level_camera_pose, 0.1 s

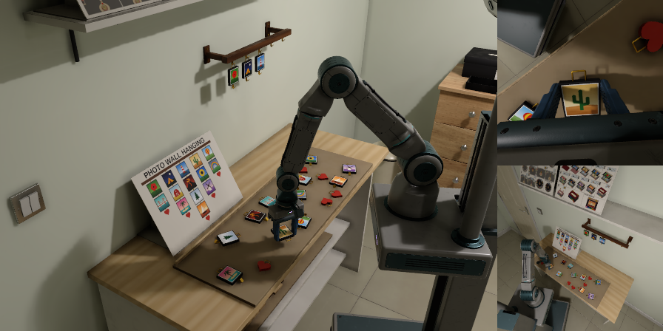R 112 995 1245, 0 100 1, -89 0 -45, 57. Base. Camera 1061, -1 50 86, 100 1 0
R528749561500600501411500455057 B500500500

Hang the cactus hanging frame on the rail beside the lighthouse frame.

R529737572497600507407500464049
